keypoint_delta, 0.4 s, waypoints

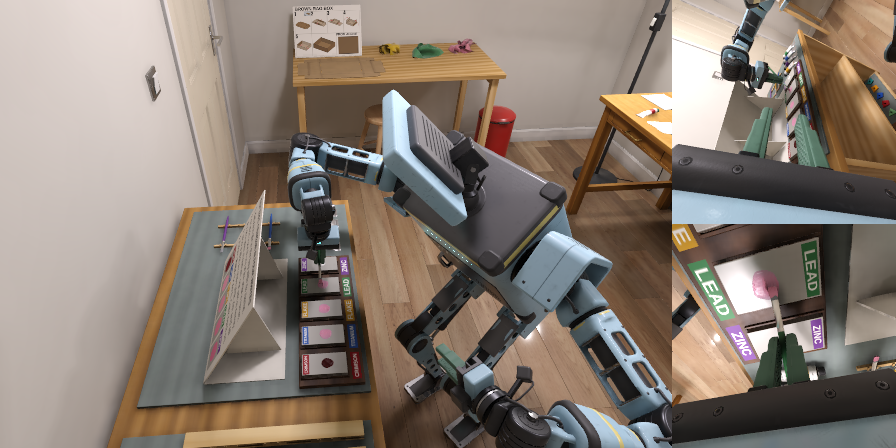R -59 886 941, -1 98 19, -100 0 -7, 8. L 209 780 538, -42 21 88, 22 97 -12, 28. Base. Camera 972, -1 63 78, 100 1 0

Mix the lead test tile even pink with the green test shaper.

R514500495496500500505500500 L500500500 B500500500
